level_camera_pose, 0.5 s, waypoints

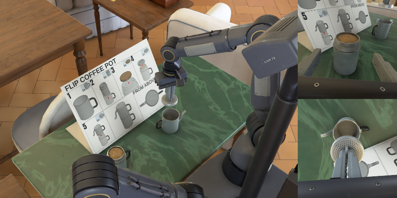R 85 957 963, 0 100 0, -92 0 -39, 3. L -121 1020 666, 14 20 97, 99 0 -15, 94. Camera 1121, 0 71 70, 100 -1 0
R521739491500600500408500461003 L470755416514520597599500485094

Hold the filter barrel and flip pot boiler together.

R503738470500600499466499406000 L470755416514521597599500485094
